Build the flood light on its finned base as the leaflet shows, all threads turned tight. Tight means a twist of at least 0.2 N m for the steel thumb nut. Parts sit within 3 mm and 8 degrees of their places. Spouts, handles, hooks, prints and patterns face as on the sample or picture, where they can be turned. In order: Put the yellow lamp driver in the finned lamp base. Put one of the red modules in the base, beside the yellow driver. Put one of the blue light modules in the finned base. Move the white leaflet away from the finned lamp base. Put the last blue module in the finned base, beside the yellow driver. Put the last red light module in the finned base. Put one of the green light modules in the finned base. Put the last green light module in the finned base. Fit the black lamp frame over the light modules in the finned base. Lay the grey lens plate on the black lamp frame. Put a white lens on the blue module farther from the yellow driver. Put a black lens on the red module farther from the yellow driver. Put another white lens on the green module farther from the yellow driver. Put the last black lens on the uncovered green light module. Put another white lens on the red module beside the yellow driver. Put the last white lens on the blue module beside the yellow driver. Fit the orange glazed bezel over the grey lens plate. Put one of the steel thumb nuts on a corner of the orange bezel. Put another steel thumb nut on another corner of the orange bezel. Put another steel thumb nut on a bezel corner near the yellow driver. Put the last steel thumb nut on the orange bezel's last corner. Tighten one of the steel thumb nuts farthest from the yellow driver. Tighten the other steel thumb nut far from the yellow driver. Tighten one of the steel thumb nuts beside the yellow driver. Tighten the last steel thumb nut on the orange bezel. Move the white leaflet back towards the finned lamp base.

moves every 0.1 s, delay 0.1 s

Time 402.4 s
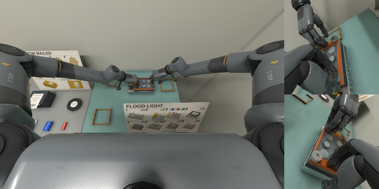C562 R526650357498600500401498515032t517523623i526571624m506571624r487540567e594548304 L484651346505600502405505470016t517469623i525435625m506439624r486457556e401549302 E500562

Rm500499500 L500501501499518500500t503476491i499517495m500509496
L500501502499518500500t504473489i498518494m500511495
L499501501500518500500t504474490m500510495e507508503
L499501501500519500500t504478492i499516495m500508496
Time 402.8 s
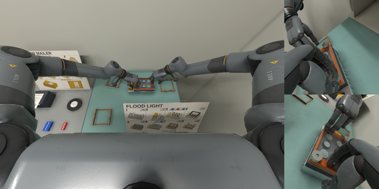C562 R526650357498600500401498515032t517523623i526571625m506570624r487540567e594548304 L484651346506600500400506498015t516469623i525435625m506439624r486457556e403552303 E500562

L499501502500519501500t504475491i499518494m500510496
L499501502500519501500t505472489i498519493m500511495
Rm500501500 L499501502499519501500t505471488i498520493m500512495
L499501502499518501500m500512494
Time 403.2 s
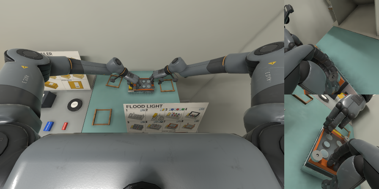C562 R526652357498600500401498515032t517523623i526571625m506570624r487540567e593549304 L484652346505600499404505526015t516469623i525434625m506439624r486457556e408556305 E500562

L499501502500518500500
L498501502500519500500
L498501502500519501500
Ri501507502 L498501502500519501500
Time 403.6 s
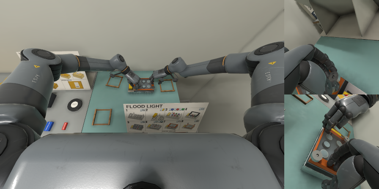C562 R526652357498600500401498515032t517523623i526571625m506571624r487540567e593549304 L484652346505600497415506552015t516468623i525434625m506439624r486457556e415558308 E500562

L498501502500518501500
L498501503500518501500
L498501503500519501500
L498501503500519501500
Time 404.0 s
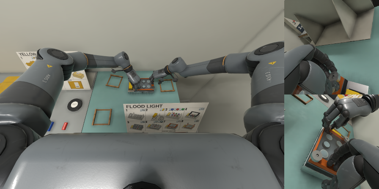C562 R526651357498600500401498515032t517523623i526571625m506571624r487540567e593549304 L484652346504600496433506574015t516468623i525434625m506439624r486457556e423559311 E500562

L498501503501519501500
Ri501507501 L497501503501519501500
L497501503500519501500
L497501504500518501500
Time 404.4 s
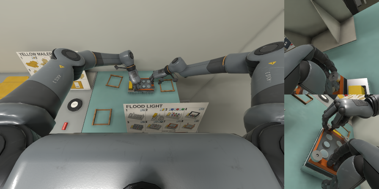C562 R526651357498600500401498515032t517523623i526571625m506571624r487540567e593549304 L484652346503600495457506590015t516468623i525435625m506439624r486457556e432561313 E500562

L497501504501519501500
L497501504501518501500
L497501504501511501500
Ri501506500
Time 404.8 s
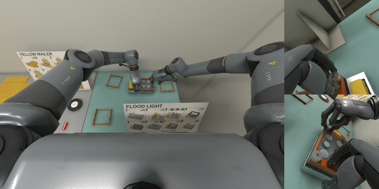C562 R526651357498600501401498515032t517523623i526571625m506571624r487540567e593549304 L485652346502600494482506598015t516468623i525434625m506439624r486457556e440563314 E500562

hold
hold
L499501502500500500500
Lt506471488i498521492m500511495
Ri500505502
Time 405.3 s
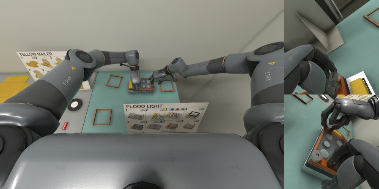C562 R526652357498600501401498515032t517523623i526571624m506571624r487540567e593549304 L485652346502600494483506598015t516469623i525435625m506439624r486457556e442563313 E500562

Rm500500501
L500501501500500500500
hold
L499501502
hold
Ri501507502 Lt505472489i498519493m500509496
Rm500501500 L498501503t502486496i499510497m500505498
L497501504501499501500t500501500i500499500m500499500
L496501505
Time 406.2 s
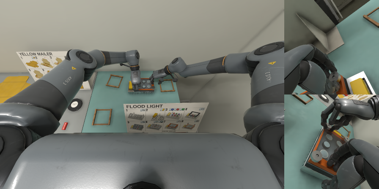C562 R526652357498600501401498515031t517523623i526570625m506570625r487540567e593549304 L485652346502600494484506598015t517469623i525435625m506439624r486457556e442563313 E500562

Lt500502500i500499500m500499500
Lt500502500i500499500m500499500
Lt500503500i500498500m500498499
Lt500507500i501493499m500492499r500501504
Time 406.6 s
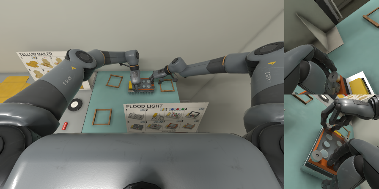C562 R526651357498600501401498515032t517523623i526571625m506571625r487540567e593549304 L485652346501600495483506598021t516471624i525432625m506436625r486457556e442563314 E500562

Lm500492499r500503506
Lt501505500i500497500m500493500r500502508
Li500501500m500498500
Li500503500m500501501r500500504
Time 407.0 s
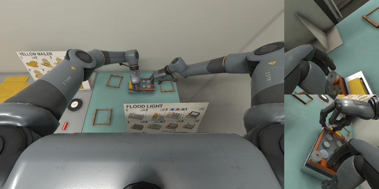C562 R526651357498600500401498515032t517523623i526570625m506571625r487540567e594549304 L484652347501600495483505598034t516477624i526426624m506428624r487460562e442562314 E500562

Lr500500503
L500501502500486500500
L500501502500465500500
L499500502500453499500
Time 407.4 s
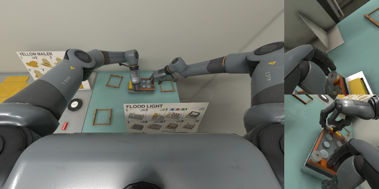C562 R526651357498600500401498515032t517523623i526571625m506571625r487540567e593549304 L484652347501600495475505597033t517478623i526428625m506428625r487460566e439562314 E500562

L498500501499449499500
L499500500499447499500
L500500500500447499500
Ri501508501 L500500500500448498500
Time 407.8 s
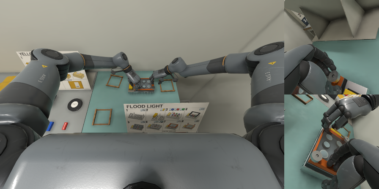C562 R526651357498600500401498515031t517523623i526570625m506571625r487540567e594549304 L484652346503600497416504554033t517478623i526428625m506428625r487460567e417559309 E500562

L500501500500449498500
L500501500500448499500
L502500500500448499500
L503500500500448498500e507469508
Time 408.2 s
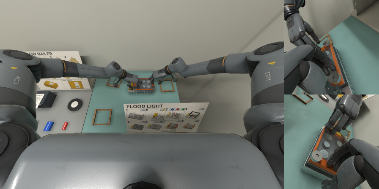C562 R526652357498600500401498515032t517523623i526570624m506571625r487540567e594549304 L484652346504600500402504480033t517478623i526428625m506429625r487460567e402553302 E500562

L503500501500448498500
Ri501508502 L500502501500448500500
L498503501501448501500
L498504500500462501500t500499500
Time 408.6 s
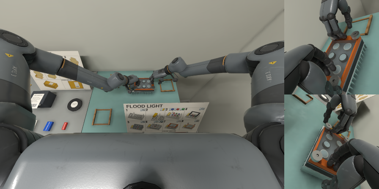C562 R526651357498600501401498515032t517523623i526571624m506571625r487540567e593549304 L486651346504600503445505417034t517479624i526428625m506429625r487460567e408542307 E500562

L499503500500483501500
hold
hold
L499502501t500497500i500503500m500504500
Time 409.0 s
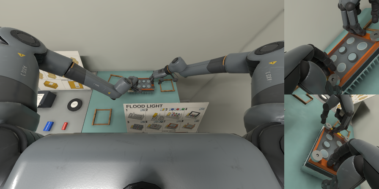C562 R526651357498600500401498515032t517523623i526571625m506571625r487540567e593549304 L485652346502600505476505403033t517478624i526428625m506429625r487460567e412544309 E500562

L499502500t500495500i500504500m500506500
L499502499i500504500
Lt500496500i500504500m500506500
Ri501508501 L499501502t500496500i500504500m500506500
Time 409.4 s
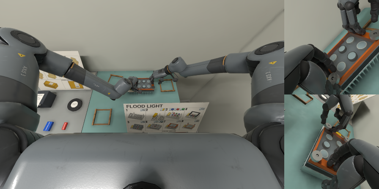C562 R526651357498600500401498515032t517523623i526570625m506571625r487540567e594549304 L485652345502600505476505403025t517474624i525432625m506434625r487460567e412544309 E500562

Li500505500m500501499
Lt499500500i500501500m500502499
Lt501488497i500506498m500507497r500500499
Lt502477492i499511496m500513495r500500497
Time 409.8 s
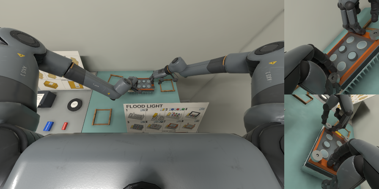C562 R526651357498600500401498515032t517523623i526571624m506571625r487540567e593549304 L485652345502600505476505403021t517473624i525434625m506436625r487460567e412544309 E500562

hold
L500501501499502500500t502478493i499512497r500500497e496503498
L500501501499509500500t502478492r500500497e489507494
L500501502500515500500t502477492i499512496m500512495r500500497
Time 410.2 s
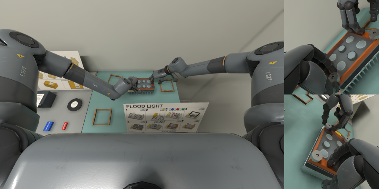C562 R526651357498600500401498515032t517523623i526571624m506571625r487540567e593549304 L485652345502600504473505404017t517470623i525435624m506438624r487460563e411544308 E500562

L499501502500518500500i499512496r500500497
L499501502500519500500t502476491i499513496r500500497
Ri501507502 L499501502500519500500
L499501502500519500500t503472489i499515495m500514494r500499498
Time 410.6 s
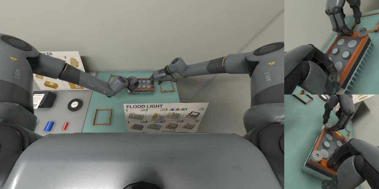C562 R526652357498600500401498515032t517523623i526571624m506571625r487540567e593549304 L485652345503600504448505415017t517470623i525435624m506438624r487460559e406545306 E500562

L499501502499519500500t503471488r500499498
L499501502499519500500t503471488i499516494m500515493
L500501502500519500500r500499499
L500501502500519500500
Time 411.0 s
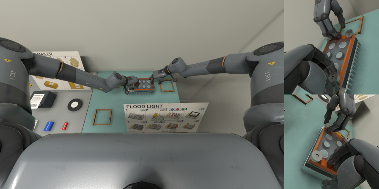C562 R526652357498600500401498515032t517523623i526570625m506571625r487540567e593549304 L484653345504600503426505433016t517469623i525435624m506438624r487459557e403546303 E500562

L499500502499518500500
L499500502499518500500
L500501502500519500500
R502511499 L500501502500519500500
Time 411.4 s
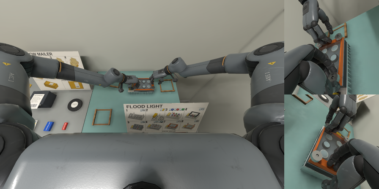C562 R526652357498600500401498515032t517523623i526570625m506571625r487540567e593549304 L484652345505600502410505457016t517469623i525435624m506438624r487458557e401548302 E500562

L499501502500519500500
L499501502500519500500e503510501
L500501502499519501500
Ri501507501 L500501502499519501500
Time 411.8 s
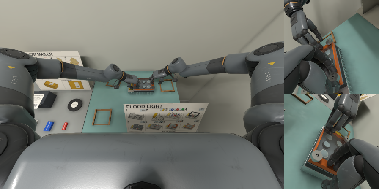C562 R526652357498600500401498515032t517523623i526571625m506571625r487540567e593549304 L484653345505600501401505484016t517469623i525435624m506438624r487458557e401552302 E500562

L499501502500518500500
L499501502500518500500
L499501502500519500500
L500501502500519501500
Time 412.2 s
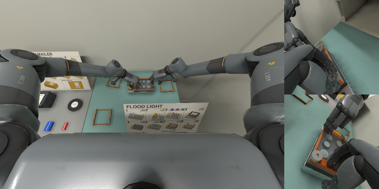C562 R526652357498600500401498515032t517523623i526571625m506571625r487540567e593549304 L484653345505600499401505512016t518469623i525435624m506438624r487458557e405555304 E500562

L500501502500519501500
L499501502499518501500
L499501501499514500500
L499501501500509500500
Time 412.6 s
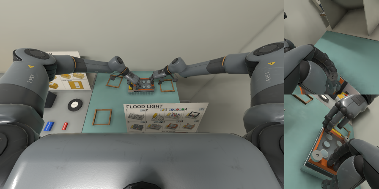C562 R526652357498600500401498515032t517523623i526571625m506571625r487540567e593549304 L484653346504600498408505538016t520469623i525434624m506439624r487458557e411557307 E500562

L499501501500507501500
Ri501506501 L499501501500499500500t498472488i499518494m500513494r500499499
hold
hold
